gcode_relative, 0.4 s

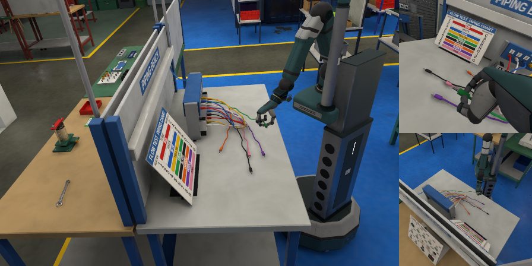R 85 438 118, -30 20 -93, 55 84 0, 1, tips 18 36 106, 18 58 108, 7 45 63. Base. Camera -842 1355 964, 72 -41 -55, -54 -84 -9

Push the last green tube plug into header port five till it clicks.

G91 G1 X29.2 Y14.8 Z73.9 A-2.8 B4.0 C-8.1 S0.0
